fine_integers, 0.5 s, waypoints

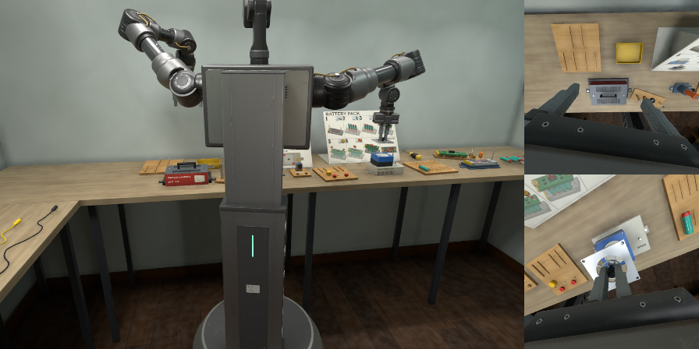R 517 -568 982, 0 1 -100, 2 -100 -1, 13. L 456 378 1139, 0 0 -100, 0 -100 0, 110. Base. Camera -1122 -106 1356, 94 8 -34, 8 -100 0
51653,-56770,98164,-31304,-337,16,1289,45604,37767,113863,-31415,15,-1,11000,0,0,0

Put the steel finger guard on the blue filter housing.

52014,-57965,96387,-31333,-346,-79,5,45551,37808,113838,-31419,22,-5,11000,1,0,-6
